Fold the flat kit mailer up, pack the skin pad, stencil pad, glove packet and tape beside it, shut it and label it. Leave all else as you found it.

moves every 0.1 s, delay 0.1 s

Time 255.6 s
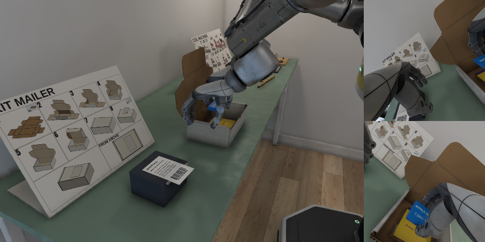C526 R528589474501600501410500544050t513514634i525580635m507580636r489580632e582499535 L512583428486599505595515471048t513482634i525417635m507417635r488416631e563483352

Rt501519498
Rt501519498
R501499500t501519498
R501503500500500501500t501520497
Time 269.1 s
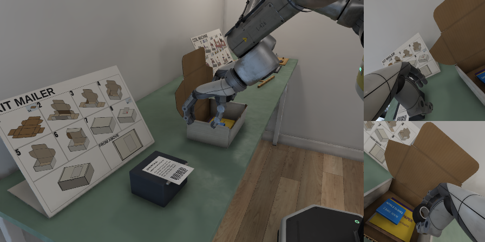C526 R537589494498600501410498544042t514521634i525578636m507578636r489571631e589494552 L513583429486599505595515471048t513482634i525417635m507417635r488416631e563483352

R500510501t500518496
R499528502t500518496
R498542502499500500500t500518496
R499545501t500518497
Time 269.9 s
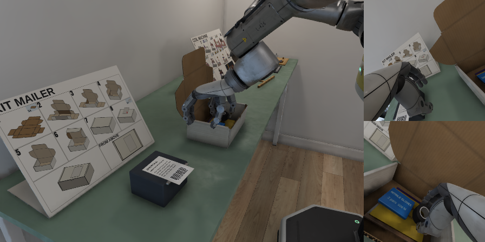C526 R536610494498600500410498544042t514521634i525578636m507578636r489571631e584509549 L512583428486599505595515471048t513482634i525417635m507417635r488416631e563483352

Rt500509499i500495499m500497499
R501499501t500500499i500499500m500499500
Rt500499500i500501500m500501500r500501500
hold
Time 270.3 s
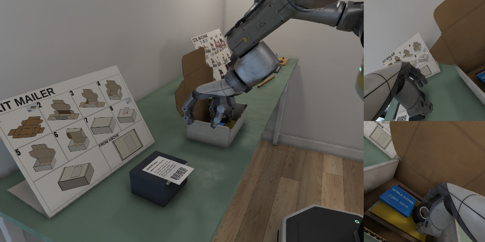C526 R536612494498600500410498544043t513519634i526578636m507578636r489571631e584511549 L513583428486599505595515471048t513482634i525417635m507417635r488416631e563483352

Rt500500501i500501500m500501500r500502500
Rt500499500i500501500m500502500r500502500
Rt499496500i500505500m500505500r500505500
Rt499494500i499508500m500508500r500512500
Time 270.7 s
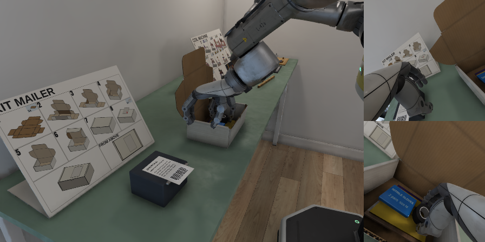C526 R536612494498600500410498544046t513518635i525580636m507580636r489573631e584511549 L513583428486599505595515471048t513482634i525417635m507417635r488416631e563483352

Rt499492500i499510500m500510500r500517500
Rt499491499i500510499m500510499r500515500
Rt499491499i500510499m500510499r500513500
Rt499495500i500506500
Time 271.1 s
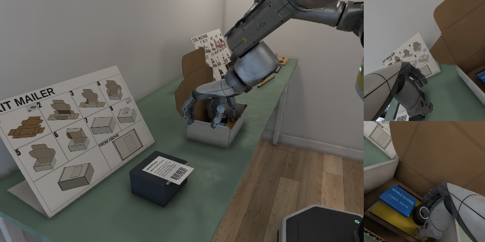C526 R536612494498600500410498544066t512509634i525591636m507592636r489591631e584511549 L513583428486599505595515471048t513482634i525417635m507417635r488416631e563483352

hold
hold
hold
hold
R502480500
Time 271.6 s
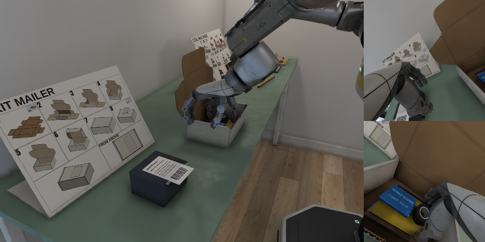C526 R536612494498600500410498544078t511504634i525597636m507598635r489598631e584511549 L513583428486599505595515471048t513482634i525417635m507417635r488416631e563483352

R503460500
R504445501
R507442505500500499500i500499500m500498500r500498500e516459510
R510444516497501498500t501504500i500496500m500495500r500494500
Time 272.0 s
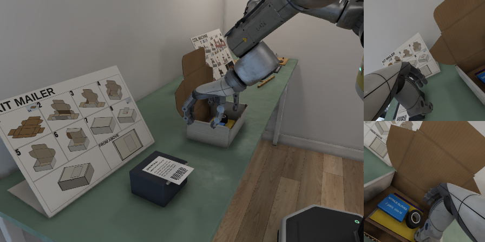C526 R537596494498600500410498544078t511504634i525597636m507598635r489598631e587502551 L513583428486599505595515471048t513482634i525417635m507417635r488416631e563483352

R514448528493503496500t501507500i500492500m500491500r500491500 L500496502500500499500t500499500i500501500m500502500r500501500
R517452537491504495500t502510500i500490500m500490500r500490500 L496480511500501494500t500497500i500502500m500501500r500502500e502492503
R518455541491504495500t502510500i500490500m500489500r500490500 L491462521501503487500t501490499i500505500m500503500e504487505
R518455541490504495500t502509500i500496500m500495500r500495500 L486451528503505484500t500499500i500501500m500501500e502486508
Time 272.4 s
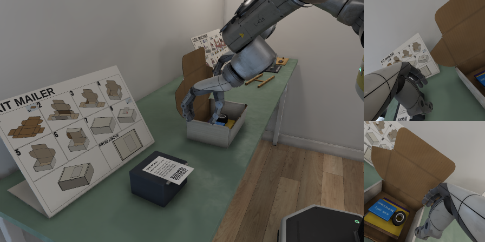C526 R543576505502600491412506547059t512513634i525587636m507587635r489587631e599488564 L512578431491600505595510470045t514480634i525418635m507418635r488417631e564482352

R514458541490504495500t500503500i500495500m500496500r500496500 L482451530505505483500
R498466540490504496500t500503500i500497500 L477461532505503485500m500499500
R481477538491504498500t500502500i500497500 L473474533505501486500
R468489533491503499500t500501500i500499500 L470487534505499488500
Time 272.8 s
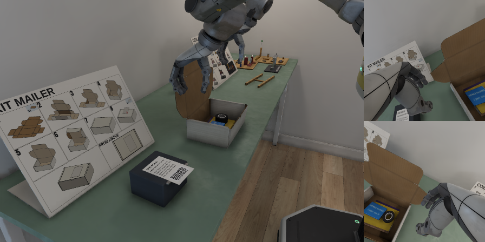C526 R545560520507597478416517551047t513519634i525582636m507582635r489582631e618483581 L505561443514599509593490466044t514479634i525419635m507419635r488418631e563478357

R462495529492502499500t500501500 L468494533505499490500
R461498527493502500500 L468497532504498491500
R464498524494502501500 L472497529504498492500
R478499515496502501500 L483498519503498495500e486512526
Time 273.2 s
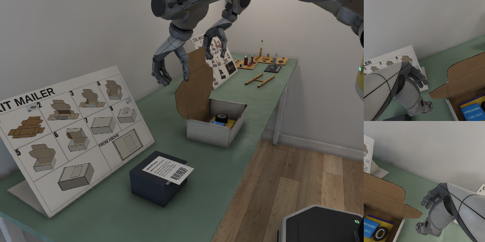C526 R529558532507594467417524551045t514520634i525581636m507582635r489582631e619490585 L491559457529594515591477466044t514479634i525419635m507419635r488418631e552485370

R492499506498501501500e496504498 Le493505513
hold
L503498498
hold
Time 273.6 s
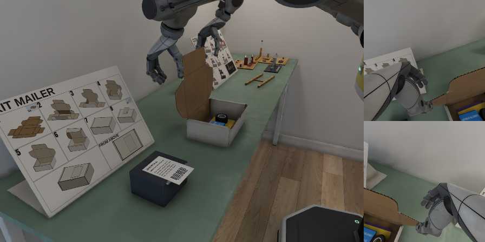C526 R525558535506593465418525551045t514520634i525581636m507582635r489582631e617492585 L489558460532593517591475467044t514479634i525419635m507419635r488418631e549487375

hold
R500501500 L500500501
R500501499 L500499501
R501500499 L501499500
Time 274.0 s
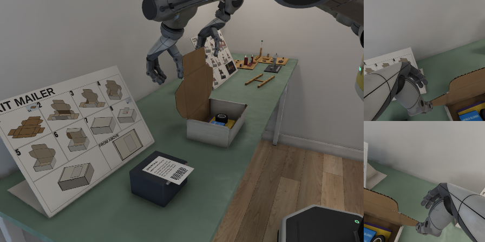C526 R525558535506593465418525551045t514520634i525581636m507582635r489582631e617492585 L488559460532593517591475467044t514479634i525419635m507419635r488418631e549488375

hold
hold
hold
R503516491t501504500i500496500m500497500r500497500 L509516503t501497500i500503500m500504500r500503500
R504532483t501505500i500494500m500495500r500495500 L517531506499501499500t501495500i500505500m500505500r500505500
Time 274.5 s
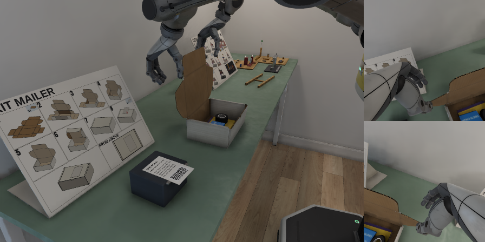C526 R525559534506593465418525551045t514520634i525581636m507581635r489582631e617493585 L488559460531593517591475467044t514479634i525419635m507419635r488418631e549488376

R503536481t501505500r500495500 L518535507m500505500
R501526484t500501500i500498500m499500500 L513526507500500500500t500499500i500501500m500501500r500504500
R502515491t500507499i500496499m500499500 L509514505t500494499i500503499m500502499
Rt500500499i500499500m500500501 L505504502t500498500i500502500m500501500
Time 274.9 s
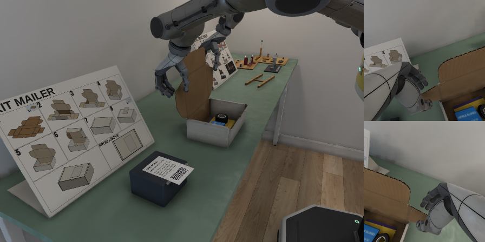C526 R525572527507593465418525551035t514525634i525575636m506578635r489576631e612497583 L494572463532593516591474467035t514475634i525423635m507424635r489424631e547491377

Rt500505499i500497499m500498500 Lt500496500i500502500m500502500
Rt500499501i500499500r500499500 Lt500501501i500499501m500500501r500501500
Rt500502501i500496500m500495500r500495500 Lt500498500i500502500m500504500r500504500
Rt500502501m500495500 Lt501496500i500505500m500505500r500504500
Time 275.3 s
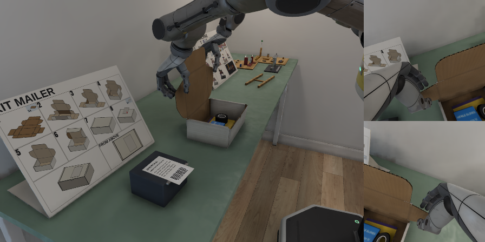C526 R526572527506593465418525551030t515528634i525572635m506576635r489575631e612497583 L495572464532593516591475467031t515472634i525425635m507425636r489425631e547491377

Rt501505500i500496500m500495500r500495500 Lt501495500m500506500r500504500
Rt501505500i500496500m500495500r500495500 Li500505500m500505500r500504500
Rt501505500i500496500m500495500r500495500 Lt501497500i500505500m500505500r500504500
Rt501504500i500496500m500495500r500495500 Lt501496500i500505500m500505500r500504500
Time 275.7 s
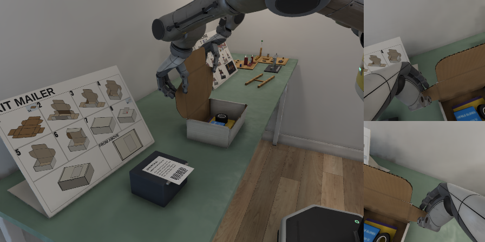C526 R526572527506593465418525551018t516533634i525567635m506569636r489568631e612498583 L495572464532593516591475467019t516467634i525432635m507433635r489431631e547491377

Rt501505500i500496500m500495500r500495500 Li500505500m500505500r500504500
Rt501505500i500496500m500495500r500495500 Lt501496500i500505500m500506500r500504500
Rt501504500i500495500m500495500r500495500 Lt501496500i500505500m500506500r500505500
Rt501504500i500495500m500494500r500495500 Lt501496500i500505500m500506500r500505500
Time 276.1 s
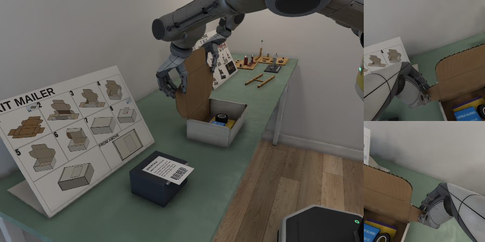C526 R526572527506593465418525551007t517539634i525562635m506562636r489562631e612497583 L495572464532593516591475467007t516462634i525438636m507440636r489436631e547491377

Rt500501500i500495500m500494500r500497500 Lt501496500i500505500m500505499r500505500
Ri500498500m500499500r500499500 Lt500500499i500503500m500502499r500505500
Rt501508497i499498498m500499498r500498499 Lt500494497i499503498m500502498r500507500
Rt502515495i499495498m500498498 Lt501487495i499505497m500504497r500502499
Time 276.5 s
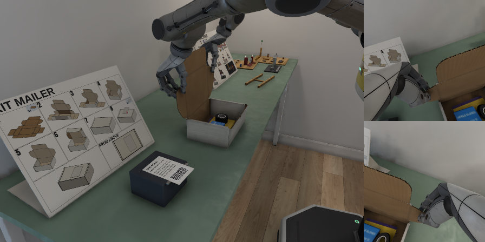C526 R526572527506593465418525551002t517539635i525557635m506558636r489559632e612497583 L495572464532593516591475467002t517461634i525443636m507443636r489442632e547491377

Rt502518493i499493497m500496497r500497499 Lt502482494i499506497m499505498r500502499
Rt501516494m500495498 Lt501484495r500502499
Rt501516495i498492497 Lt501485495r500502499
Rt501515495r500497499 Lt501486495r500503499
Rt501516495 Lt501486495
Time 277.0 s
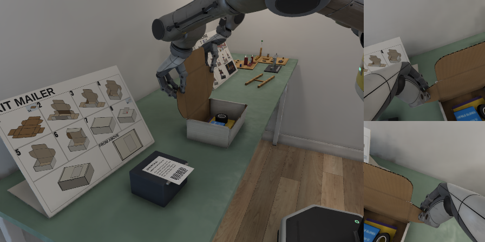C526 R526572527506593465418525551000t517542634i524556635m507558635r489559632e612498583 L495572464532593516591475467000t517459633i525444634m506443635r488443631e547491377

Rt501516494 Lt501486495
Rt501516494r500497499 Lt501486495
Rt501515494 Lt501486495
Rt501515494 L502498500t501486495
R502498500t501515494r500496498 Lt500486495
Rt501515494 Lt500486495
Rt501516494r500497499 L502498500t500486495
Rt501516495 Lt500486495
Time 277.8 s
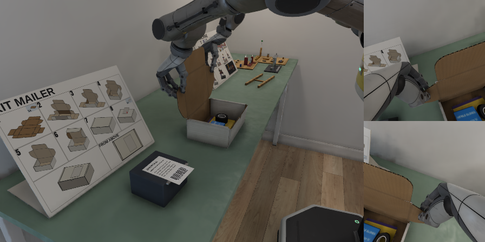C526 R526572527506593465418525551000t517542634i524556635m507558635r489558631e612497583 L495572464532593516591475467000t517459633i525444634m506443635r488443632e547491377

Rt501516495 Lt500486495
Rt501516494 Lt500486495r500503498
R506499498497508502500t501516494 L506498497503492499500t500486495
R514499495494520505500t501516494 L513498493507480498500t500486495e508485493
R520498491492530508500t500515494 L519498491511471498500t500486495r501502499e513475493
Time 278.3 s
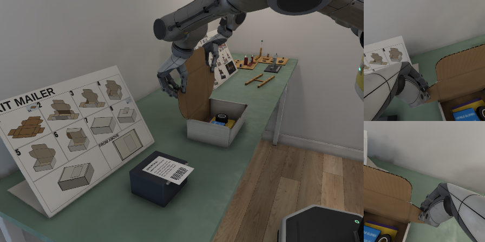C526 R526572527502592462421525556000t517542634i524556635m507558635r489558631e613497583 L496572463532592521593475473000t517459634i525444634m506443635r488443631e548490376

R522499488492532509500t500515494 L523498492512468499500t500486495e514475494
R519500487492532510500t500516494 L523500494512468500500t500485495r500501500e512477499
R516502485493532510500t500516494 L523502496512469501500t500485495e508483503
R515503483495532511500t500516494 L524504499511469502500t500485494m500503498e502494502
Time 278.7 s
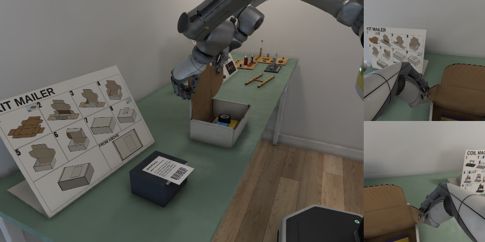C526 R533572522471586457449524583000t517542634i524556635m507557635r489558631e615492583 L504572461516586548596476511000t517459634i525444634m506444635r489443631e554480372

R514504481497531511500t500516494m499497499 L524504500510469504500t500486495e497502506
R513505479498532512500t500516494 L523505502510468506500t499486495i498507497r500501499
R511506478499532512500t500516494 L523506505510468507500t499486495
R509507477501533512500t500516494i499492496 L523507508509468509500t499486495m500503500
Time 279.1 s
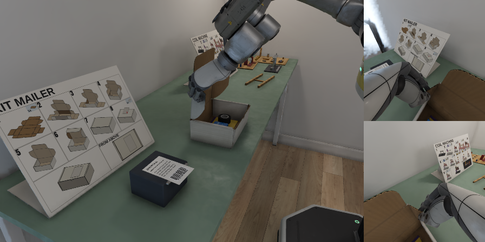C526 R538573516442577473486523596000t517542634i524557635m506557634r489557631e605492574 L512573461486577562585477548000t517459634i524443635m506443634r488444630e555478373

R506508477502533512500t500516494e456517444 L522508510508468510500t499486495i499508497r501500500
R504507480503527511500t500516494 L519507510507474509500t499486494r500499500
R502505489502515506500t500516494 L511505508504486505500t499487495
Rt500515494i498490496 L504502505t499487495
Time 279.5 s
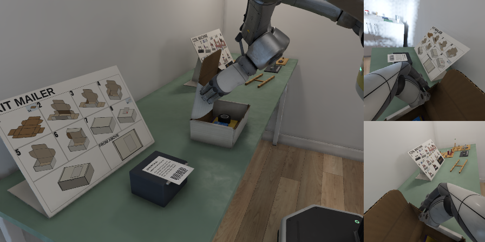C526 R540575509426567502522521595000t517542634i525558635m506558635r489556631e590497555 L518575463453567558563479575000t517458633i524442635m506442635r489444630e548482389

Rt500515494 Lt499487495i499509496
Rt499515495r500499500 Lt498487495i499510496
R502503498500498502500t499515495m500497499 L505503503501500501500t498487495
R509508496500496506500t499515495 L512508501503500503500t498487495
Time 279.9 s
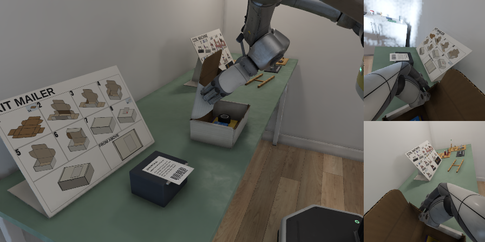C526 R540575509426567504524521595000t517542634i524558635m506558635r489556631e588498552 L518575463452567557561479576000t517458633i525442635m506442635r488443630e547483392

R515513494502495509500t499515494r500499499e494507491 L518513498505501506500t498487495i498509496e492514511
R516515494503495510500t499515494r500498499e491504482 L519516497505502508500t498487495
R515516494504495511500t499515494e488501471 L517517496505503510500t498487496m500505498
R514518494505496511500t499515495i499491497r500499500e486502465 L517519495506504511500t498487496i498509497
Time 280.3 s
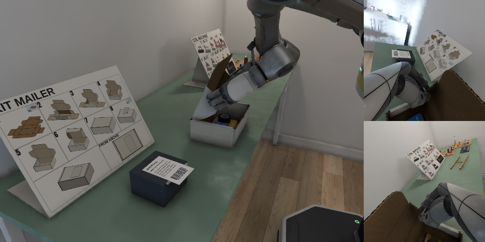C526 R545579508417556501515521597000t517542634i524558635m506558635r489556631e586499549 L523579461446558561563480575000t517458633i525441635m506442636r488443630e545487395

R513519494506496511500t499515495e485506461 L515520494506505512500t498487496
R513520495505496511500t499515495e487512460 L514522494506505512500t498487495i498510496
R510516497504497509500t499515494r500498499e490510467 L511518496505504510500t498487495m500506497
Rt499515494 L507511499t498487495i498509497
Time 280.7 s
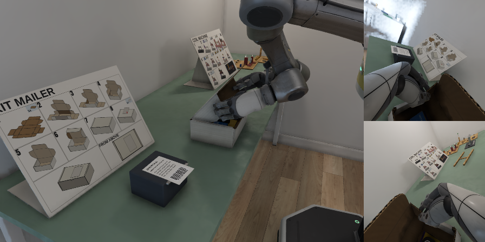C526 R550586506409542500507516599000t517542634i525558635m506559635r489556631e581501534 L529586458441543569570485569001t517459634i525442635m506442636r488443630e541499399

R502502499t499515494 Lt498487495i498509497
Rt499515494 Lt498487495
Rt499515495i498490496 Lt498487495i498510496
Rt499515495 Lt498487495
Rt499507498i499496499m500498500r500499500 Lt498487495
Rt500500499i499500500m500501500r500501500 Lt498487495
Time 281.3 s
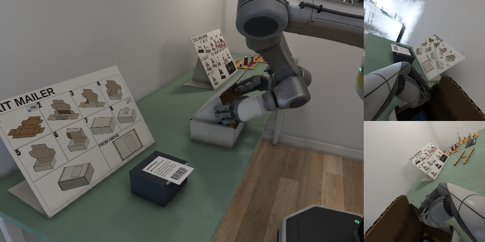C526 R551587506408540501507515599000t517542634i525558635m506558635r489556631e580503529 L529587458441540570571486569001t517459634i524442635m507441636r488443630e540504401

Rt500499500i500501500 Lt498487495
Rr500501500 Lt498487495
Rt500499500i500501500m500501500r500501500 L502501502t498487495
Rt500499500i500501500m500502500r500502500 Lt498487495
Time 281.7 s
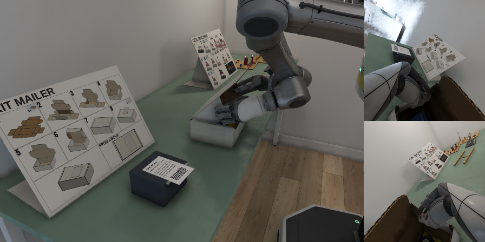C526 R551587506408540500507515599004t517540634i525560635m506560636r489557631e580503529 L529587458441540570571485569001t517459634i524442635m507442636r488443630e540504401

Rt499495500i500505500m500506500r500506500 Lt498487495
Rt499492500i500510499m500509499r500509500 Lt498487495
Ri499510499r500510500 Lt498487495
Ri499508499m500503500r500507500 Lt498486495i499508497
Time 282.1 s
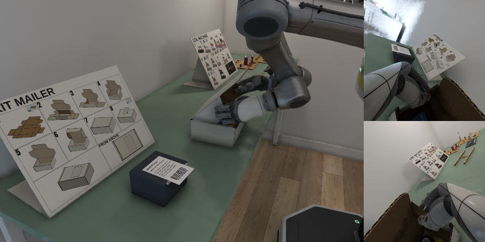C526 R551587506408540500506515599018t516534634i525568635m506568635r489565631e580503529 L529587458441540570571485569001t517459634i524443634m507442636r488443630e540504401

Ri500501500r500504500 Lt498486495
Ri500498501r500501500 Lt498486495
R511498497499499498500i500497501e500493494 Lt498486495
R525497492498499495500e500484482 Lt498486495
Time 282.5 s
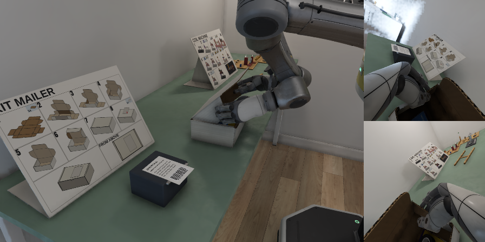C526 R551587505408540500506515599023t515532634i525571635m506570635r489571631e580503529 L529587458441540570571485568001t517459634i525443635m507442636r488443630e540504401

R532494502493499489500e508466495 Lt498486495
R530492521486498482500m500501500e523453539 Lt498486495
R523487537483495476500t499496500i500504500m500504500r500504500e543443580 Lt498486495
R515483541485490473500t499493500i500507500m500507500r500507500 Lt498486495i499507497
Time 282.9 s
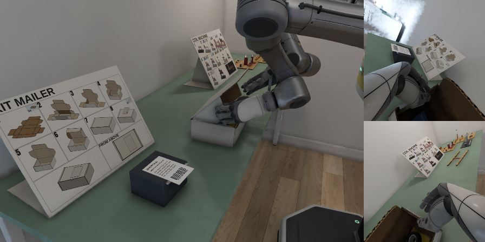C526 R563586509417556491507526596023t515531634i525570635m506570635r489571631e583491530 L529587458441540570572485568000t517460634i525444634m507442636r488443630e540504401

R505477534490485472500t498490500i500510500m500510500r500510500 Lt498486495
R495472525495479473500t498490500i500510500m500511500r500510500 L501500500500500500500t498486495
R488469519498476474500t498489500i500511500m500511500r500510500 Lt498486495
R484467518499474475500t498489500i500511500m500510500r500510500 Lt498486495
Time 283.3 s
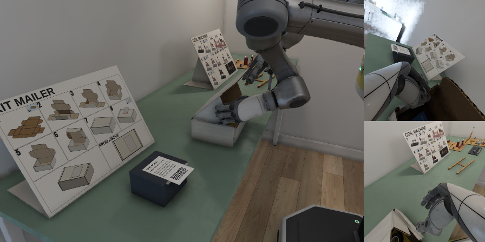C526 R565578521448580469498535594047t513520634i525582636m506583635r489583631e609470562 L529587458441540570571486569000t517460634i525444634m507442636r488443630e540504401

R482469516499474475500t499492500i500508500m500508500r500508500 Lt498486495
R481472512499474475500 Lt498486495
R480476499500472479500 Lt498486495
R477478484502469487500 Lt498486495
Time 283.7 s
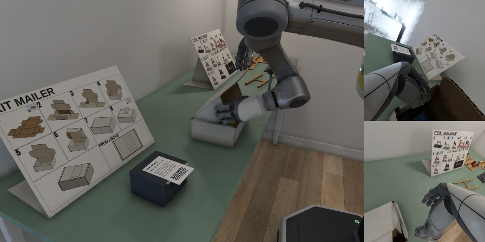C526 R559567526492590458478540589065t512510634i525592636m506592635r489592631e624467574 L529587458441540570571486569000t517460634i525444634m507442636r488443630e540505401

R475480469503467494500 Lt498486495
R474483457504466498500e470502474 Lt498486495
R473486451504465499500e468503469 Lt498486495
R472487448503464500500e467506467 Lt498486495
